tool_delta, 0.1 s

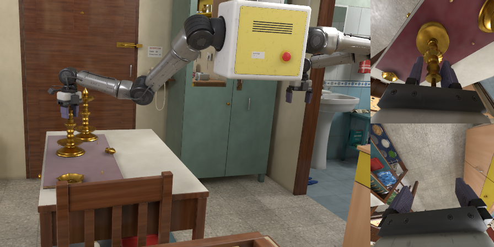R 575 271 1755, 0 100 0, 97 0 25, 94. L -491 369 1567, 0 100 1, 56 0 83, 40. Base. Camera 560, 1 23 97, 100 -6 0

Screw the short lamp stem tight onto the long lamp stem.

R500500500 L500500499500500494481 B500500500
